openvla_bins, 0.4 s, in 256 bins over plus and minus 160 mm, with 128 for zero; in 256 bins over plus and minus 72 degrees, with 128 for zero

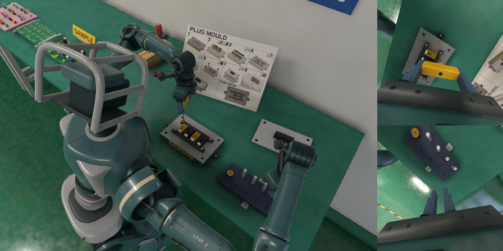R 269 203 816, -3 62 78, 93 -27 24, 16. L -17 -87 1058, -2 61 79, 36 -73 58, 75. Base. Camera 944, 2 -61 -79

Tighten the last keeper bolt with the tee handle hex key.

128 128 128 128 128 128 37 128 126 129 129 79 66 153 128 128 128
